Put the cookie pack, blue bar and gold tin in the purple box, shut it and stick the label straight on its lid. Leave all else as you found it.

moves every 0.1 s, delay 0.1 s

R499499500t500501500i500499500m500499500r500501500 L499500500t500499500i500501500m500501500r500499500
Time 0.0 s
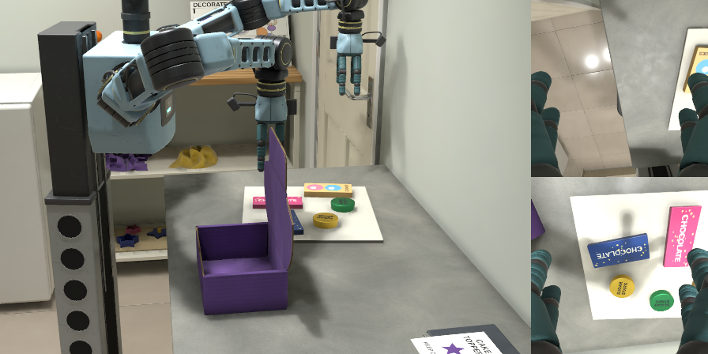C520 R503627636500600500502500600111t519434631i519566631m481566631r481434631e460563573 L552611733500600500498500400112t519566631i519434631m481434631r481566631e489569775

R499492499502493497500t500512500i500488500m500488500r500512500 L497503503500492500500t500488500i500512500m500512500r500488500
R500480496506482493500 L495509507500479500500
R501469494510471490500t500511500i500489500m500489500r500511500 L492514512500468500500t500489500i500511500m500511500r500489500
R501462492512465488500t500510499i500490499m500490499r500510499 L491517514500461500500t500489500i500511500m500511500r500489500
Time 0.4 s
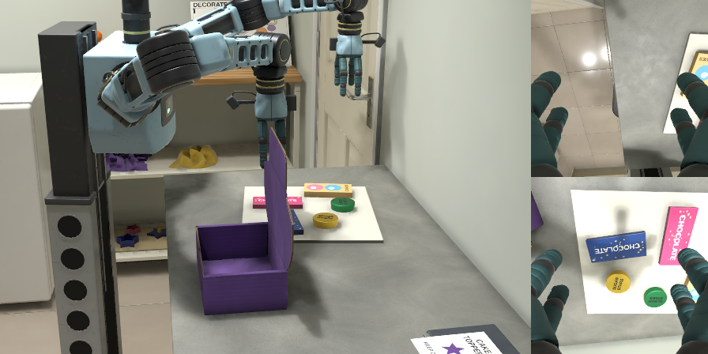C520 R504624636503600503493497600095t519445631i519556632m481556632r481444632e459564572 L552613734500600500509500400096t519555631i519444631m481444631r481556631e489569776

R502459491513462487500t500511500i500490500m500490500r500510500 L490518515500458500500t500489500i500511500m500511500r500489500
R503459490513461486500t500511500i500489500m500489500r500511500 L490519515500457500500t500496500i500502500m500502500r500498500
R505460488513461486500t500512500i500489500m500489500r500511500 L491519515500457500500t500491500i500514500m500514500r500485500
R506462485513461486500t500512500i500489500m500489500r500511500 L491520515500457500500t500497500i500504500m500504500r500496500
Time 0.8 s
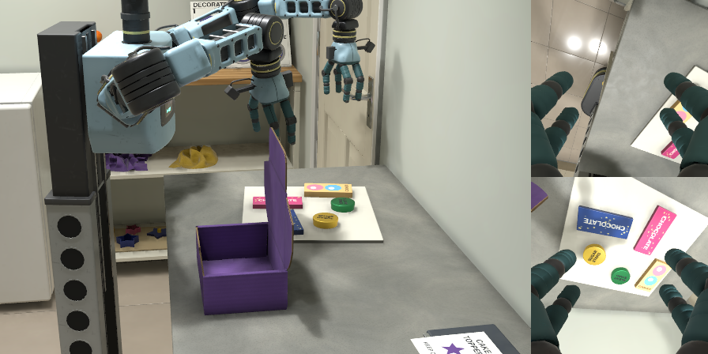C520 R505612633512597521453487587071t519457631i519545631m481545631r481455631e450571565 L549618739500600500551500414078t519546631i519452632m481452632r481548632e486571781

R508463482513461486500t500512500i500489500m500489500r500511500 L491519515500457500500e491504514
R509466479513461486500t500512500i500489500m500489500r500511500 L491519516500457500500t500493499i500509499m500509499r500491499e491502513
R512468476513461486500t500512500i500488500m500488500r500512500 L492519516500457500500t500500499i500500499m500500499r500501499
R513471473513461485500t500512500i500488500m500488500r500512500 L493519517500457500500t500501500
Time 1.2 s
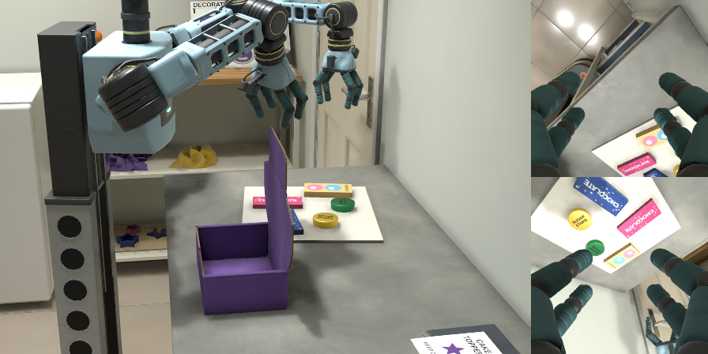C520 R508600628513591540420485559045t519472631i519533632m481533632r481467632e445577562 L547624743500600500584500445063t519539631i519460631m481460631r481539631e483572786

R515474471513461485500t500506500i500487500m500487500r500513500 L495519518500456500500i500496500m500496500r500504500
R516477469513461485500t500505500i500494500m500494500r500506500 L497519518500456500500
R516479470512464486500i500494500m500494500r500506500e513492505 L498518518500457500500t500501500
R515481473511467487500t500507498i500493497m500493497r500507497 L498518519500457500500
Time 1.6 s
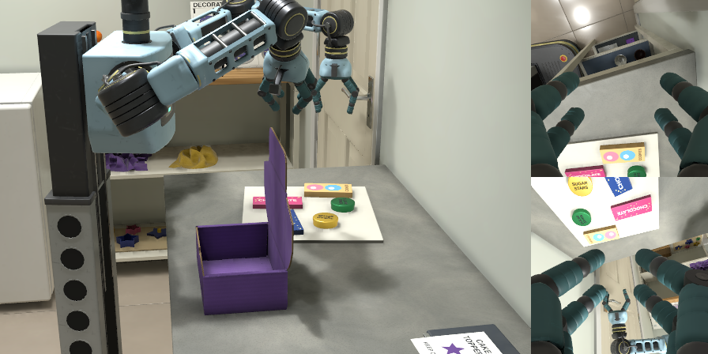C520 R512592619505582557402493519024t519481631i519521632m481521632r481479632e445579561 L546630749500600500599500489068t519542631i519458631m481458631r481542631e481574790

R511486480508475490500t500502499i500497499m500497499r500503499 L500517519500457500500
Rt500499500i500499500m500499500r500501500 L500517519500457500500
R502496495502493497500 L502517520500457500500e498503503
L504516520500457500500
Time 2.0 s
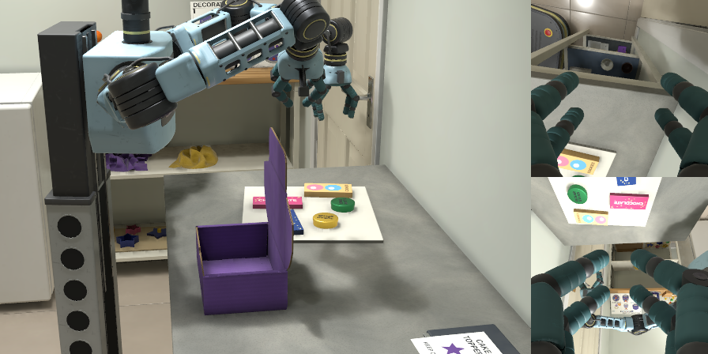C520 R516588613497577564400502493018t519483631i519518631m481518631r481482631e449577563 L546636754500600500594500535069t519543631i519458631m481458631r481542631e479576792

L505515520500457500500
L506515520500456500500
L506515520500456500500
L507515520500457500500
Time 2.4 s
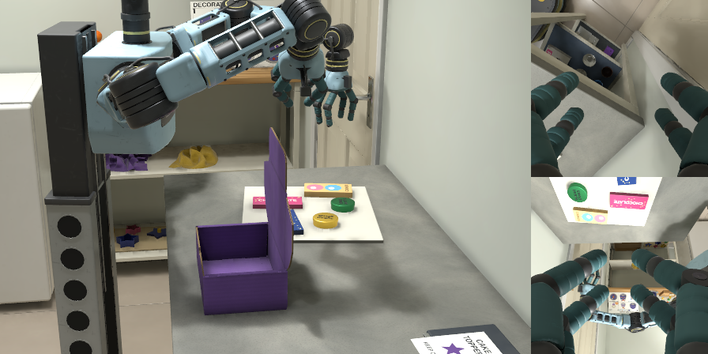C520 R516588613497577564400503492020t519482631i519518631m481518631r481482631e449576563 L548641760500600500568500573069t519543631i519458631m481458631r481542631e478577793

L507515520500457499500
L507514520500457499500
L507514520500457499500
L507514520500457500500e504502497
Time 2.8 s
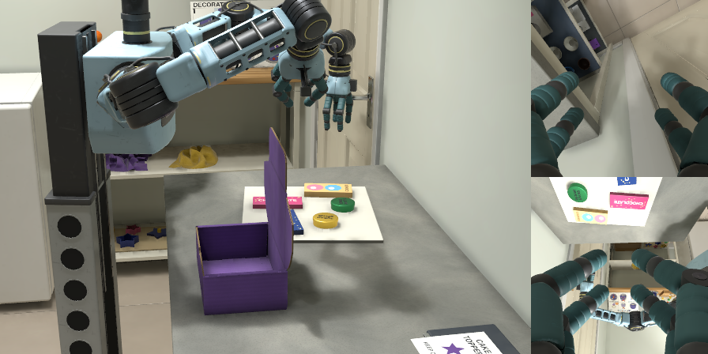C520 R516588613497577564400503492020t519482631i519518631m481518631r481482631e449576563 L550646767500600500528500596069t519543631i519458631m481458631r481542631e479579794

L506512516500465500500
L503507511500477500500
L501503505
hold
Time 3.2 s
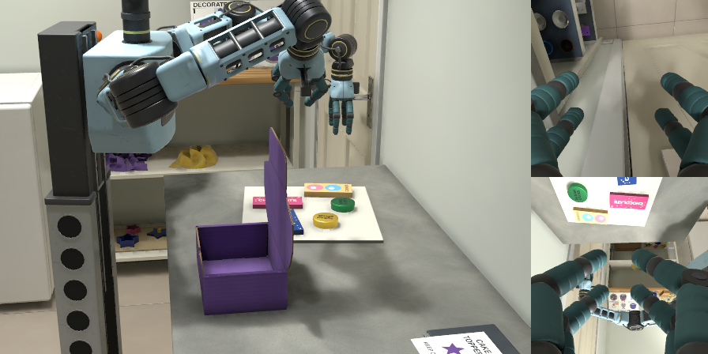C520 R516588613497577564400503492020t519482631i519518631m481518631r481482631e449576563 L552649771500600499493500600069t519543631i519458631m481458631r481542631e479580793

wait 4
R498499501 L499499500
L498498500
R497499501
hold
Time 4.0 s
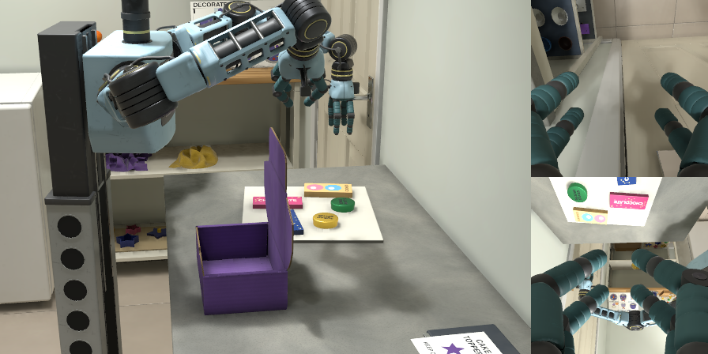C520 R516588613497577564400503492020t519482631i519518631m481518631r481482631e449576563 L552649771500600500491500600069t519543631i519458631m481458631r481542631e479580793

hold
hold
hold
B499497499
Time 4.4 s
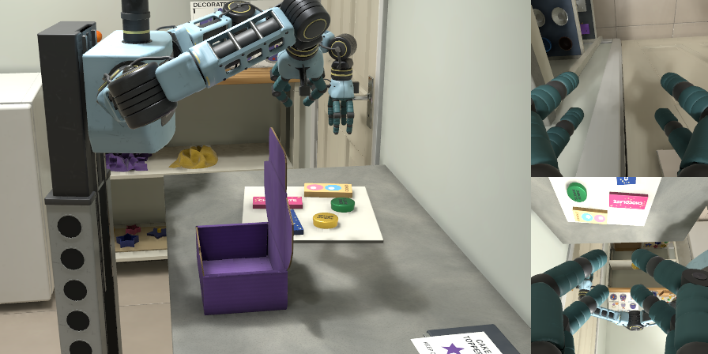C520 R516588613497577564400503492020t519482631i519518631m481518631r481482631e449576563 L552649771500600500491500600069t519543631i519458631m481458631r481542631e479579793

B496489497
B491478494
B486467491
R496500493 B482458488
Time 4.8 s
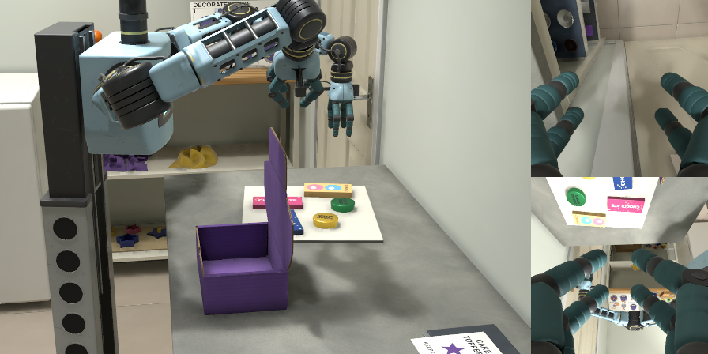C520 R513587608497577564400502493020t519482631i519518631m481518631r481482631e446576559 L551650765500600499492501600069t519543631i519458631m481458631r481542631e478579788

B479450486
B477443484
B475439483
B474438483
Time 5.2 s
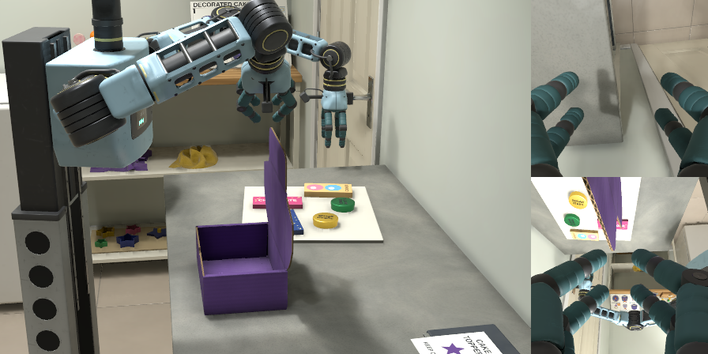C520 R499587581500577564400503498020t519482631i519518631m481518631r481482631e432576537 L544649737500600499497501600069t519543631i519458631m481458631r481542631e473579766

B474438483
B475440483
L499500501 B477443484
B480449486
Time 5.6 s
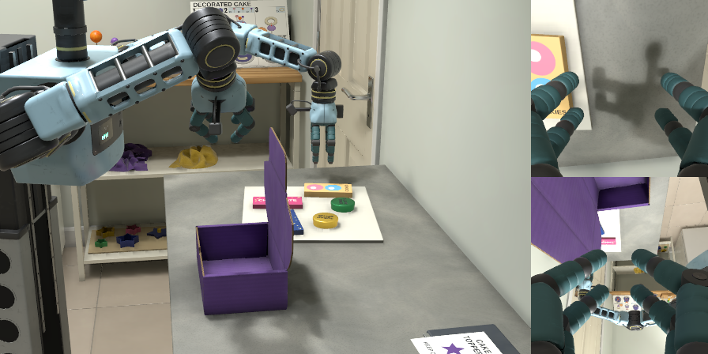C520 R482588550504577564400503503020t519482631i519518631m481518631r481482631e412576511 L534649704500600500502500600069t519543631i519458631m481458631r481542631e465579737

B483457488
L500501503500500500500 B486467490
B490477493
B495488497
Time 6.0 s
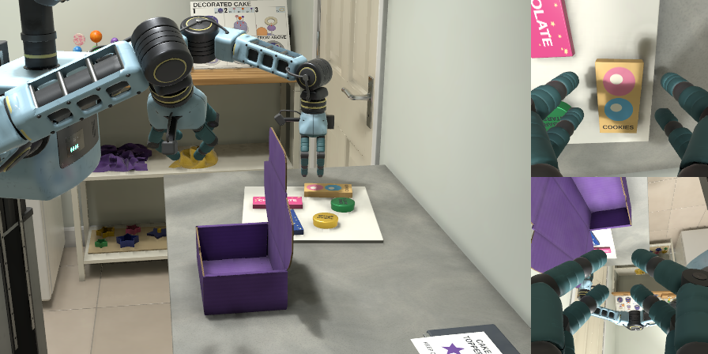C520 R470588531506576564400503506020t519482631i519518631m481518631r481482631e398576493 L527649683500600500505500600069t519543631i519458631m481458631r481542631e459580716

hold
hold
hold
hold
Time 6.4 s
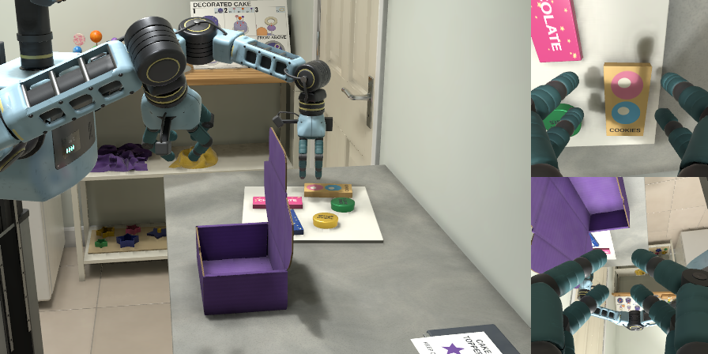C520 R469588531506577564400502506020t519482631i519518631m481518631r481482631e396576490 L527650682500600500505500600069t519543631i519458631m481458631r481542631e458580713

hold
hold
hold
hold
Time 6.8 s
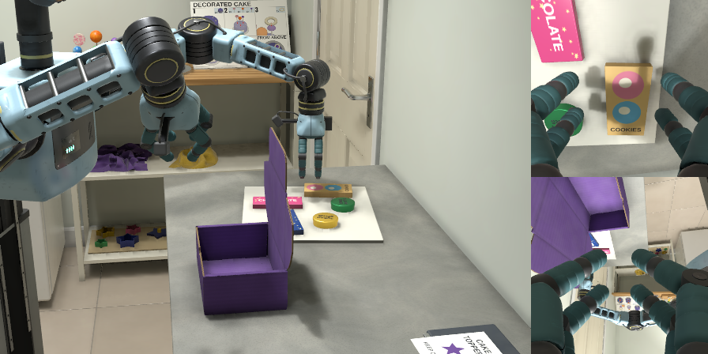C520 R469587530506577564400503506020t519482631i519518631m481518631r481482631e395576490 L527649681500600500505500600069t519543631i519458631m481458631r481542631e458579713

hold
hold
hold
R513516502 L516512503
R529532505 L532523506
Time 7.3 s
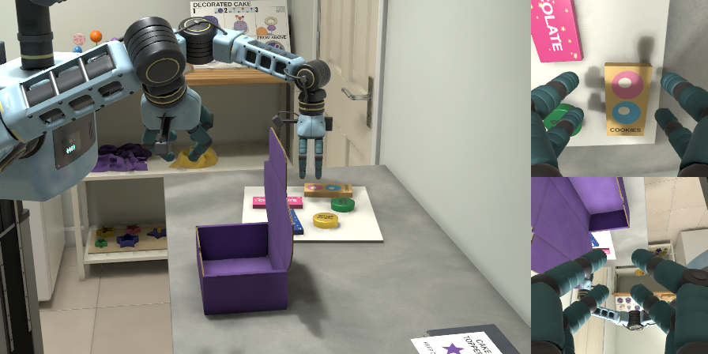C520 R469588530506577564400503506020t519482631i519518631m481518631r481482631e395576490 L527649682500600500505500600069t519543631i519458631m481458631r481542631e458579713

R543546507 L535525507
R549552508 L527520505
R549554508 L515511503
R544551508
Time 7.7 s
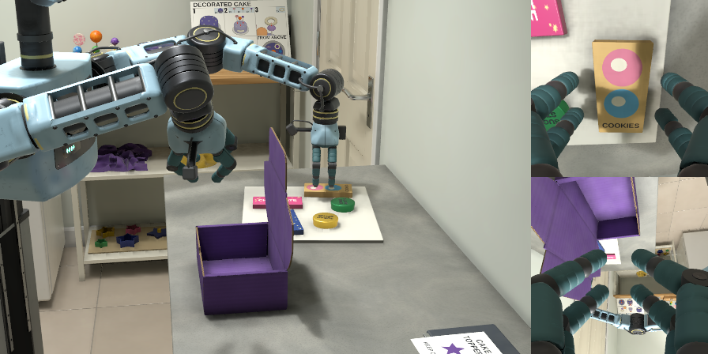C520 R480599532505577564400502506020t519482631i519518631m481518631r481482631e402576491 L536656683499600500505500600069t519543631i519458631m481458631r481542631e464584706

R532538506
hold
hold
hold
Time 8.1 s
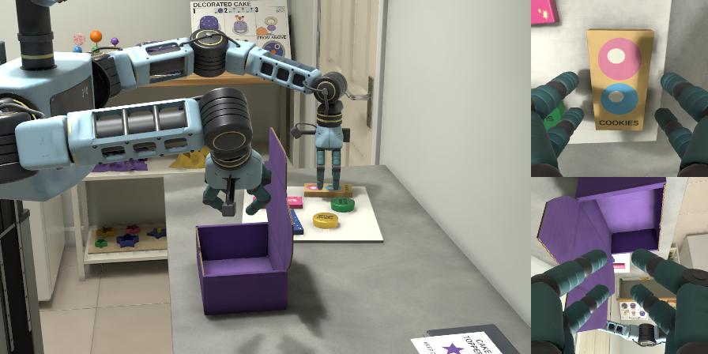C520 R491612534505577564400502506020t519482631i519518631m481518631r481482631e412578494 L537657684500600500505500600069t519543631i519458631m481458631r481542631e465585704

hold
hold
L499507500
L499514500t500495500i500505500m500505500r500495500
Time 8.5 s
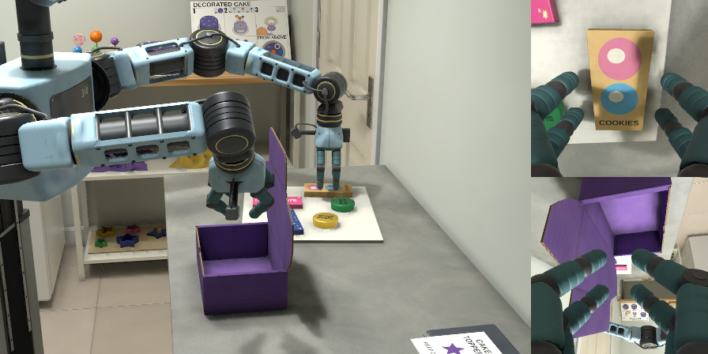C520 R492613534506577564400503506020t519482631i519518631m481518631r481482631e412578494 L537657684500600500505500600069t519543631i519458631m481458631r481542631e465585704

L499518500
L499516500t500495500i500505500m500505500r500495500
L499511500t500495500i500505500m500505500r500495500
Lt500495500i500505500m500505500r500495500
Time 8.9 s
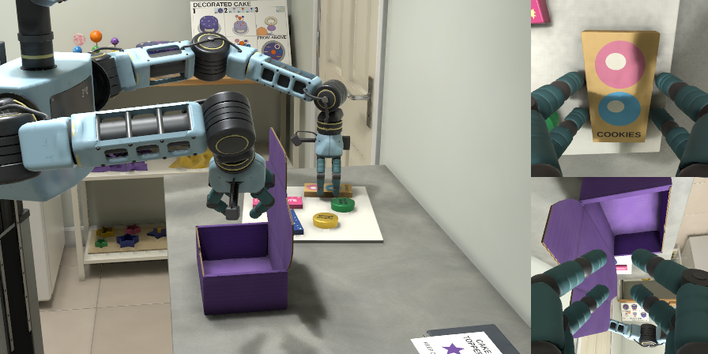C520 R492613534506577564400503506020t519482631i519518631m481518631r481482631e412578494 L538662684500600500505500600060t519538631i519462631m481462631r481538631e465587704

Lt500495500i500505500m500505500r500495500
Lt500499500i500501500m500501500r500499500
Lt500497499i500506499m500506499r500494499
Lt500493499i500511499m500511499r500489499
L499498500
L498487499i500510499m500510499r500490499
L494476494
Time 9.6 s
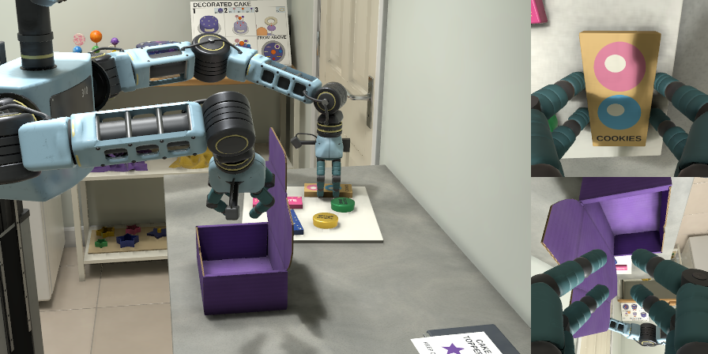C520 R492613534506577564400503506020t519482631i519518631m481518631r481482631e412578494 L538663684500600500505500600053t519534631i519466631m481466631r481535631e466588703

L481472477
L465476459
L452483446500499500500
L444488439e492481507
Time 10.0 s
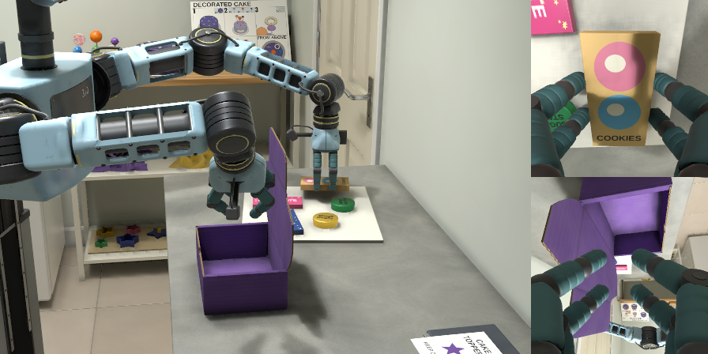C520 R492613534506577564400503506020t519482631i519518631m481518631r481482631e412578494 L534656678500600500505500600053t519534631i519466631m481466631r481534631e464583706

L441491438e495483502
L439492438500499501500e497483497
Re502497502 L437492439e500485493
L437491439499498501500e503485487
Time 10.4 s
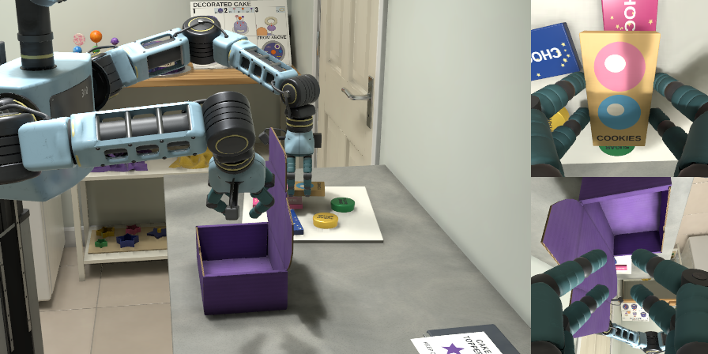C520 R492613534506577564400503506020t519482631i519518631m481518631r481482631e412578494 L517653659501600501504499600052t519534631i519466631m481466631r481534631e461578708

L437489438
L439487437
L443485434499499501500
L448483432
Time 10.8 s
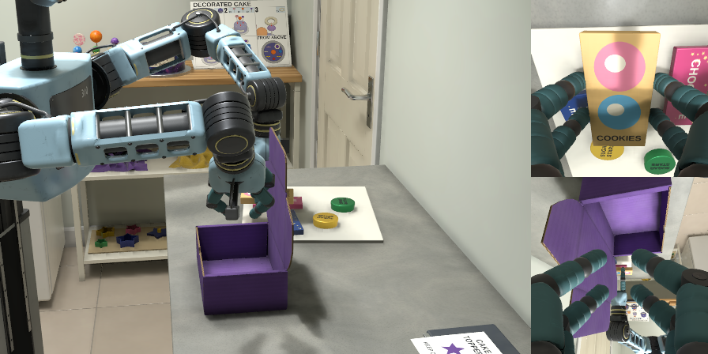C520 R492613534506577564400503506020t519482631i519518631m481518631r481482631e412577495 L499650640501600500502500600052t519534631i519466631m481466631r481534631e462572704

L457482427500499501500
L465482423e509477432
L476485419499499501500e503475421
L485487416499499500500e498481416
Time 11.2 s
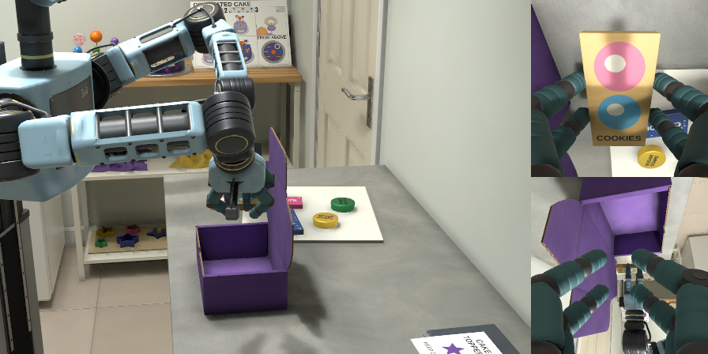C520 R492613534506577564400503506020t519482631i519518631m481518631r481482631e412577495 L485645618500600501501499600052t519534631i519466631m481466631r481534631e466567688

L495491414499498500500e497496416
L502495414e495511417
L507498413
L510501418498499500500
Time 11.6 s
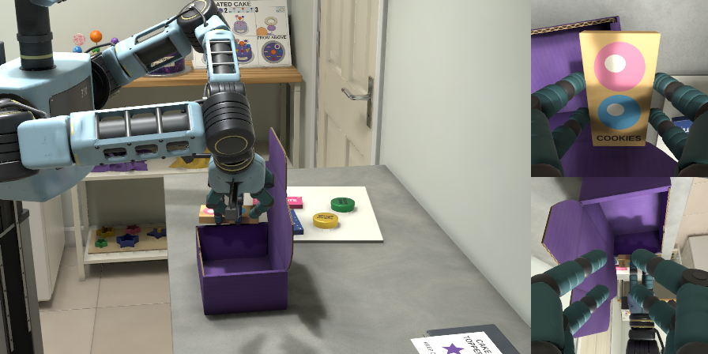C520 R492613533506577564400503506020t519482631i519518631m481518631r481482631e412577495 L483641592500600502500498600052t519534631i519466631m481466631r481534631e466563663

L507502439
L503501464
hold
hold
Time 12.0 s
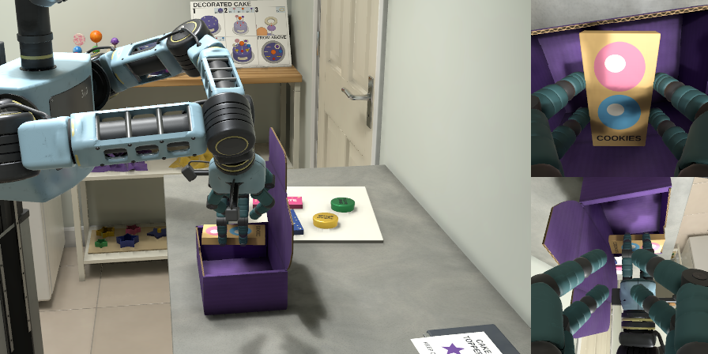C520 R492613533506577564400503506020t519482631i519518631m481518631r481482631e412577495 L486642571499600502499498600052t519534631i519466631m481466631r481534631e463571642

hold
hold
L503511502
L507522503
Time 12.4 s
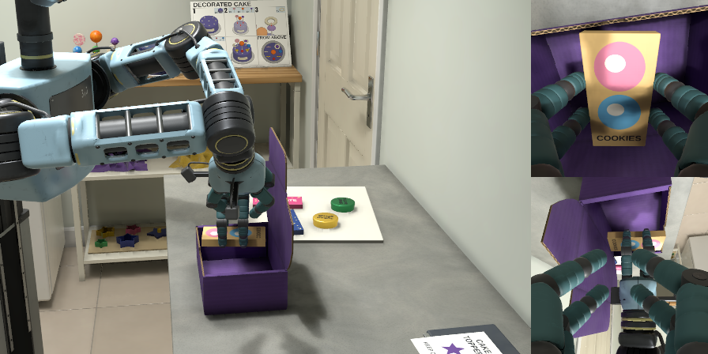C520 R492613534506577564400503506020t519482631i519518631m481518631r481482631e412577495 L486642570500600500499500600052t519534631i519466631m481466631r481534631e462572641

L507534504
L505540503
L502543502
L499543501
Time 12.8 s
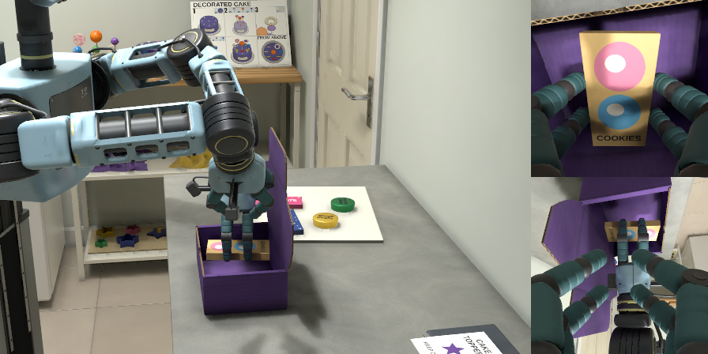C520 R492613534506577564400503506020t519482631i519518631m481518631r481482631e412577495 L488651570500600500499500600052t519534631i519466631m481466631r481534631e463576641

L498535501
L498525501t500496500i500507499m500507499r500493499
L499514502t500499500i500502500m500502500r500498500
L499507502t500501500i500499500m500499500r500501500
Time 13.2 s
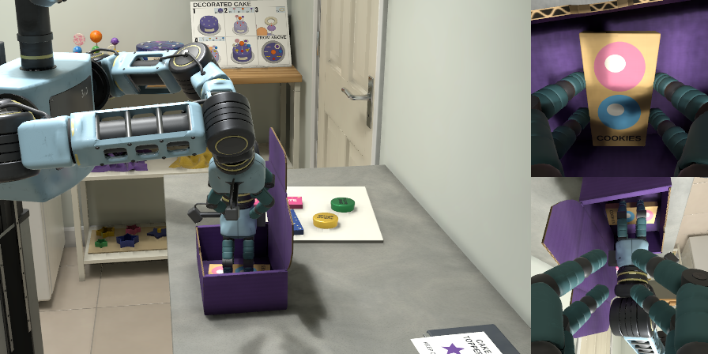C520 R492613534506577564400503506020t519482631i519518631m481518631r481482631e412577495 L488662570500600500499500600053t519534631i519466631m481466631r481534631e464583639

Lt500503500i500497500m500497500r500503500
Lt500505500i500495500m500495500r500505500
hold
hold
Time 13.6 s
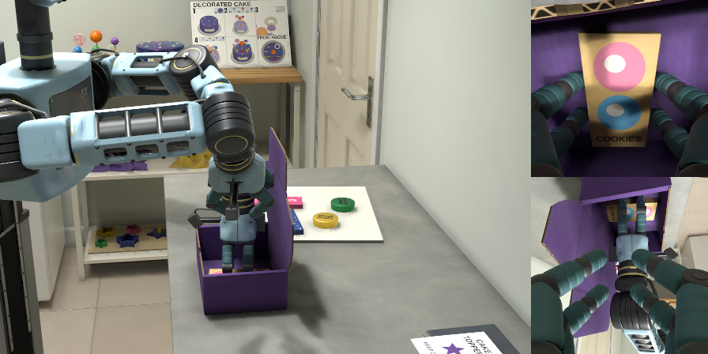C520 R492613534506577564400503506020t519482631i519518631m481518631r481482631e412577495 L488664570500600500499500600058t519537631i519463631m481463631r481537631e464584639

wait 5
L499499502
hold
hold
hold
L499480502
L499460502t500499500i500501500m500501500r500499500
